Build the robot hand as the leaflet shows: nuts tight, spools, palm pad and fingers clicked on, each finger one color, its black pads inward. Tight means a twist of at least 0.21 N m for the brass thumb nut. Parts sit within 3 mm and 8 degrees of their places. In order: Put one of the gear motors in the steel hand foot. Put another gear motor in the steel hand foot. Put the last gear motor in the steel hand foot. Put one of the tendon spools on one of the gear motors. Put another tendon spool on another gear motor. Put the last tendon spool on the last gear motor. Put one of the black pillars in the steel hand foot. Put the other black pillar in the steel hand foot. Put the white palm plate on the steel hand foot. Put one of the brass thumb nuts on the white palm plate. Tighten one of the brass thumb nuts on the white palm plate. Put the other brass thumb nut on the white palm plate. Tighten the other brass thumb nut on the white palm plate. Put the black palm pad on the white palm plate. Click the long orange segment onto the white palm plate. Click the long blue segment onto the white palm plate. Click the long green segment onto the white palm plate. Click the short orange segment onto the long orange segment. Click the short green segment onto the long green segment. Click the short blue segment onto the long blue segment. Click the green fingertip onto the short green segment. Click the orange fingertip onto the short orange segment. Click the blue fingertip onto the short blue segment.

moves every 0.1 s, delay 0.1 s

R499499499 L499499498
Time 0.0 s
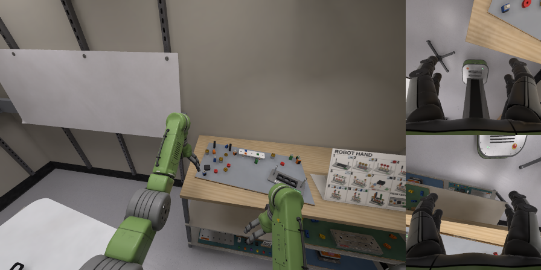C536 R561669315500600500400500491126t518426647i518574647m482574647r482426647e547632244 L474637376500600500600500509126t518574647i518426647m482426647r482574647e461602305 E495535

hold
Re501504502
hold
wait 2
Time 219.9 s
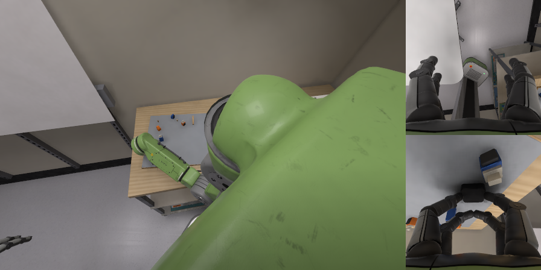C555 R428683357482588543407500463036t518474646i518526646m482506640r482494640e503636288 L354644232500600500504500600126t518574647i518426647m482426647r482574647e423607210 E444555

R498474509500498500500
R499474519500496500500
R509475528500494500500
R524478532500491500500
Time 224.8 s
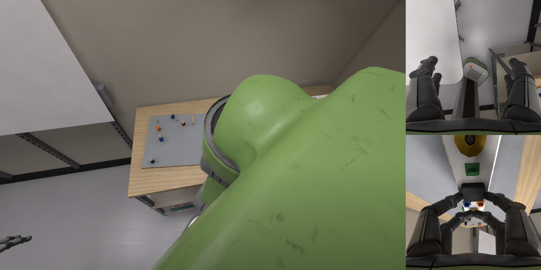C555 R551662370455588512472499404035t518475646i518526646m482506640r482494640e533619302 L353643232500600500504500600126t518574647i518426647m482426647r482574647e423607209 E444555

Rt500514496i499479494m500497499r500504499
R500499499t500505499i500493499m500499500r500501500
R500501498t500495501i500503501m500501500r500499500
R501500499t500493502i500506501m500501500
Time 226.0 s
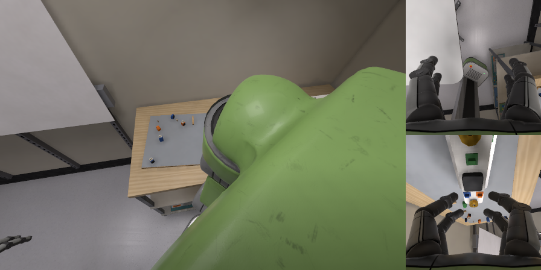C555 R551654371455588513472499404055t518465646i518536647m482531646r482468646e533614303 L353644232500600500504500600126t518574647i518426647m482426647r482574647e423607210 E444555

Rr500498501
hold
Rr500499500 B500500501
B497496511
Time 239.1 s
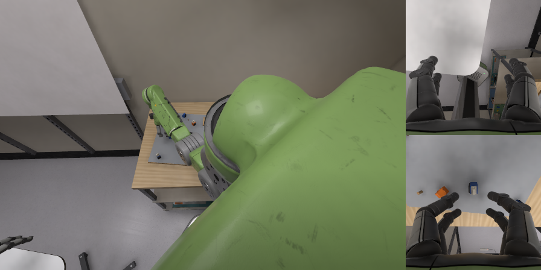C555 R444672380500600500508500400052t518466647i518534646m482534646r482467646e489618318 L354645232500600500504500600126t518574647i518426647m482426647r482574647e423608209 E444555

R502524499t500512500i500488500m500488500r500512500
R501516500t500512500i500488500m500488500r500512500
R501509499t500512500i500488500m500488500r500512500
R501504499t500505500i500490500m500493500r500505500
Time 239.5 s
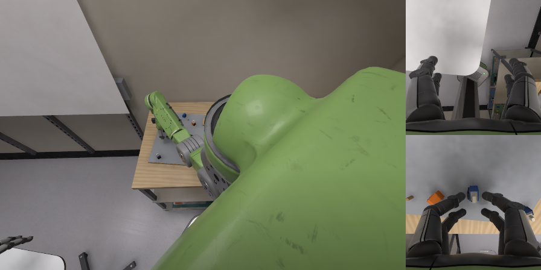C555 R444682380500600499508499400023t518482647i518521647m482520647r482480647e489621317 L354645232500600500504500600126t518574647i518426647m482426647r482574647e423608209 E444555

Rt500500499i500500499m500495500r500505500
Rt500505498i500495498m500496498r500505498
Rt500513495i500486494m500488494r500514494
Rt500519493i500477491m500480491r500520490
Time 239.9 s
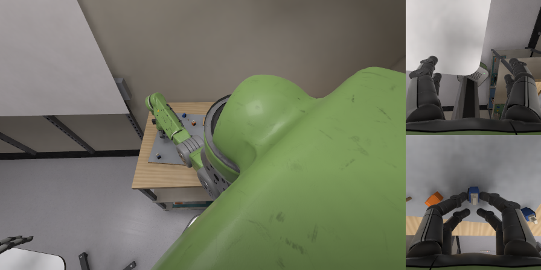C555 R444683380500600500508500400018t518484647i518518646m482512645r482488646e489621318 L354645232500600500504500600126t518574647i518426647m482426647r482574647e423608210 E444555

R501499499t500518492i500475489m500482491r500518491
R501492499i500474489m500486493
R502485499500501500500
R510482499500506500500
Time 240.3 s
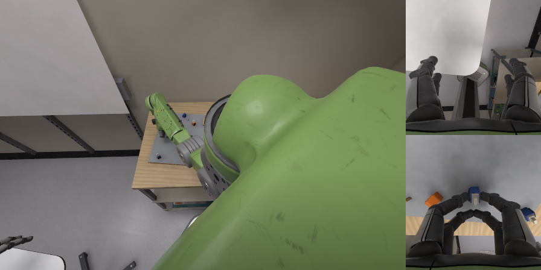C555 R444681380500600500508500400016t518486646i518517646m482506642r482495643e490621317 L354645232500600500504500600126t518574647i518426647m482426647r482574647e423608209 E444555

R522482498500512500500
R540482498500521500500
R555482497500529500500
R565483496499535500500
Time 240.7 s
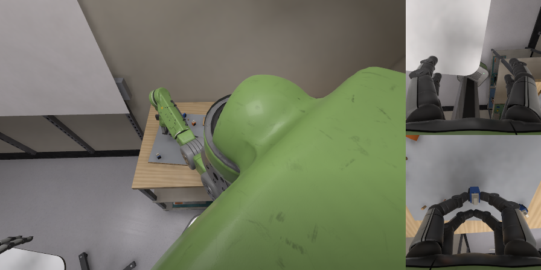C555 R457673380500600500484500401015t518486646i518517646m482506642r482495643e498622313 L354645232500600500504500600126t518574647i518426647m482426647r482574647e424608209 E444555

R569483495499537500500
R571483495499537499500
R572483495499537499500
R572483494499538499500
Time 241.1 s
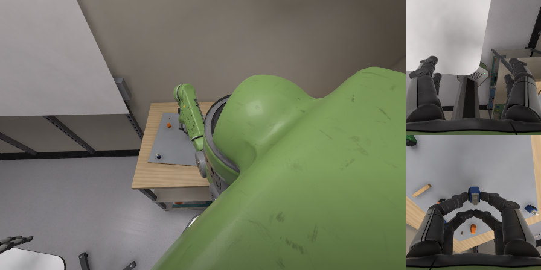C555 R485666378499600500436500423015t518486646i518517646m482506642r482495643e509623306 L354645232500600500504500600126t518574647i518426647m482426647r482574647e423608210 E444555

R572483494499538499500
R573482493499537499500
R574482492499537499500
R575482491499538499500
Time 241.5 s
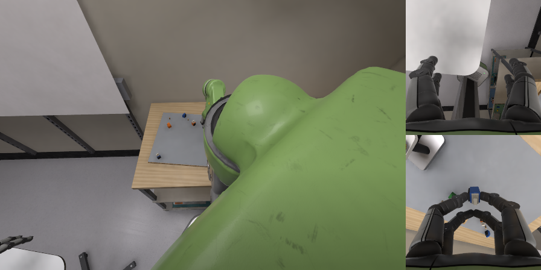C555 R516659376498600501405499468015t518486646i518517646m482506642r482495643e517621302 L354645232500600500504500600126t518574647i518426647m482426647r482574647e423608210 E444555

R574483491499538499500
R572483490499536499500
R567486490499533498500
R551500492499525498500
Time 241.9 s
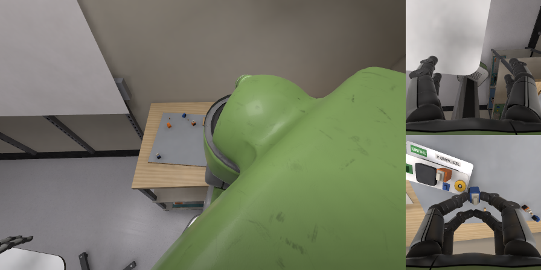C555 R546652372499600501402499522015t518486646i518517646m482506642r482495643e525616304 L353645232500600500504500600126t518574647i518426647m482426647r482574647e423608210 E444555

R533513495500517499500
R516512497500509499500
R505504498
hold
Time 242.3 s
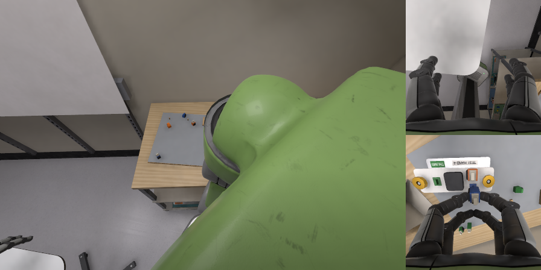C555 R558655370500600500409500542015t518486646i518517646m482506642r482495643e528620305 L353644232500600500504500600126t518574647i518426647m482426647r482574647e422608209 E444555

hold
hold
hold
hold
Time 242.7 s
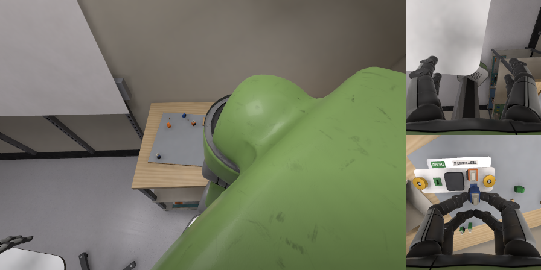C555 R558655370500600500409500542015t518486646i518517646m482506642r482495643e528620305 L353645232500600500504500600126t518574647i518426647m482426647r482574647e423608210 E444555

hold
R501505498500501500500
R502510498500503500500
R502511498
R501508499e499504499
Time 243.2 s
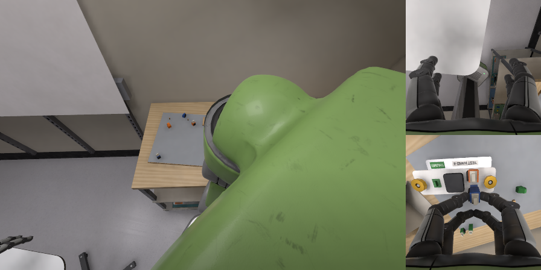C555 R559658370500600500410500544015t518486646i518517646m482506642r482495643e528623305 L353645232500600500504500600126t518574647i518426647m482426647r482574647e423608210 E444555

R501507499e499501498
R501507499e499501498
R501506498e499502499
R500504498e499501499
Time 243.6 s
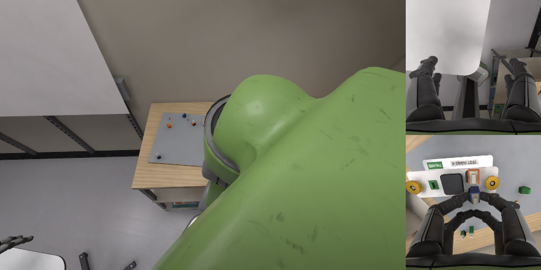C555 R559661370500600500410500544015t518486646i518517646m482506642r482495643e528623304 L353645232500600500504500600126t518574647i518426647m482426647r482574647e423609210 E444555

R500504499e499500499
Re499498498 Le500501500
R501501499
R501497499
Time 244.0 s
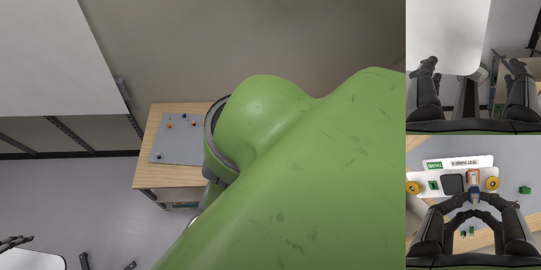C555 R559662371500600500410500544015t518486646i518517646m482506642r482495643e528623304 L353646232500600500504500600126t518574647i518426647m482426647r482574647e423609210 E444555

hold
hold
R500497499
hold
R501498499t500513495i500480492m500490495r500510495
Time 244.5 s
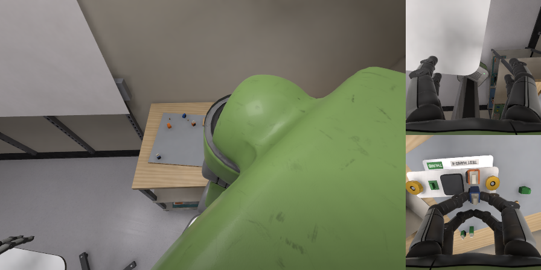C555 R559662370500600500410500544016t518485646i518517646m482506642r482495643e527622304 L353645232500600500504500600126t518574647i518426647m482426647r482574647e422609209 E444555

R501499499t500505499i500493498m500497499r500504499
R501500499t500499500i500501500m500501500r500499500
R501499499i500501500m500501500r500499500
R500495499t500499500i500502500m500501500r500498500
R500483499t500498500i500502500m500502500r500498500
